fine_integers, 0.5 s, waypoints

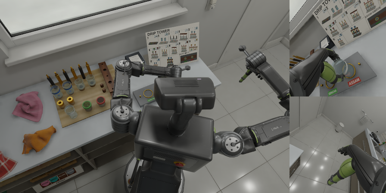R 489 -373 1134, -1 1 -100, 58 -82 -1, 96, tips 15 -12 123, 21 106 124, 4 106 125, -13 107 122, -28 104 102. L 517 84 926, 0 -1 -100, -77 -64 0, 51, tips 15 -12 124, 24 -77 125, 7 -77 125, -10 -42 56, -22 -42 51. Base. Camera -262 68 1941, 51 10 -85, 23 -97 3
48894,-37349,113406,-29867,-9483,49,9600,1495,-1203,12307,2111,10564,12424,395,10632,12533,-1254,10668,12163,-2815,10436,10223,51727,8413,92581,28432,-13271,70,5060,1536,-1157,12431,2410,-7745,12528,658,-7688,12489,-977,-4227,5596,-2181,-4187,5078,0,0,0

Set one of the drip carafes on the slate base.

48932,-37373,113412,-29881,-9489,54,9600,1492,-1201,12307,2112,10562,12425,394,10631,12533,-1256,10666,12164,-2816,10434,10224,51727,8413,91581,28430,-13269,73,3574,1615,-3393,12042,2269,-6538,12337,638,-6567,12199,-988,-4246,5583,-2145,-4189,5067,1,-21,0
